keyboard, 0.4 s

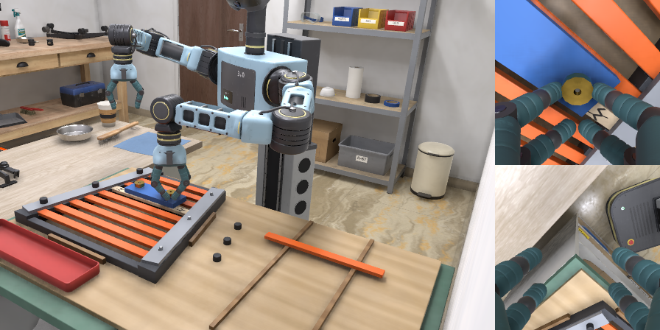R -391 389 1453, 0 100 0, 97 0 25, 60, tips 19 -38 131, 19 38 131, -19 37 131, -19 -38 131. L -178 512 1041, 2 100 -9, 99 0 16, 22, tips 18 19 131, 19 -19 132, -19 -9 129, -19 9 129. Base. Camera 587, 2 38 93, 100 -4 0

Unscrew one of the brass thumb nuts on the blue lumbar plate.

L> d8 w5 q32 x17 thumb 0 -20 -18 index 0 23 -33 middle 0 22 -27 ring 0 -22 -27
